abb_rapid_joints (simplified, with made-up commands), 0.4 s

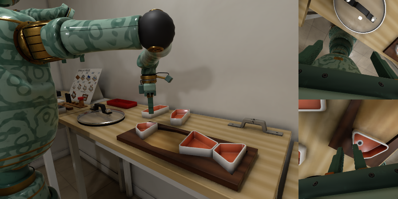R joints 107 87 -116 120 110 -92 127, 348 -420 95, 0 0 -100, -91 -41 0, 22. L joints 130 10 -96 102 155 -102 120, 347 -18 331, 0 0 -100, 0 -100 0, 110. Torso joints 358. Base. Camera -314 -704 309, 89 39 -23, 39 -92 -7
T_ROB_R: MoveAbsJ [106.7,87.1,-115.9,120.4,110.1,-91.7,126.9], v10, fine, tool0;
T_ROB_R: g_MoveTo 21.6;
T_ROB_L: MoveAbsJ [130.3,10.4,-95.5,102.4,154.9,-101.8,120.3], v10, fine, tool0;
T_ROB_L: g_MoveTo 110.0;
Set_torso [358.1];
Set_base [0.0,0.0,0.0];

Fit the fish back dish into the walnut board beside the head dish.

T_ROB_R: MoveAbsJ [105.3,75.0,-110.2,100.0,118.7,-94.0,88.9], v300, fine, tool0;
Set_base [0.0,0.1,0.0];
